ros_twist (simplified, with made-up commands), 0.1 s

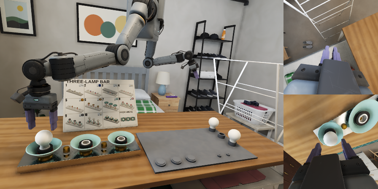R -178 -749 155, 0 0 -100, 96 28 0, 69. L 438 301 271, 48 13 -87, -4 -98 -17, 14. Base. Camera 292 -1194 446, -22 94 -26, 97 24 8

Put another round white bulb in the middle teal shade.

right_twist: {linear: {x: 0.002, y: -0.001, z: 0.025}, angular: {x: 0.00, y: 0.02, z: 0.56}}
right_gripper: {position: 0.069}
left_twist: {linear: {x: 0.000, y: 0.000, z: 0.000}, angular: {x: 0.00, y: 0.00, z: 0.00}}
left_gripper: {position: 0.014}
cmd_vel: {linear: {x: 0.000, y: 0.000}, angular: {z: 0.00}}
